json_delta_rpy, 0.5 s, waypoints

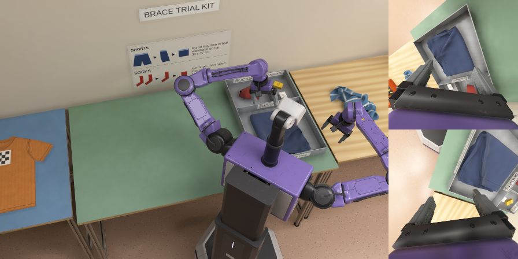R 440 -156 232, 3 21 -98, 11 97 21, 90. L 387 183 291, 6 -31 -95, -18 93 -31, 94. Base. Camera -878 -227 1770, 51 32 -80, 55 -83 1

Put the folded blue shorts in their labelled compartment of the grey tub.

{"done": true}
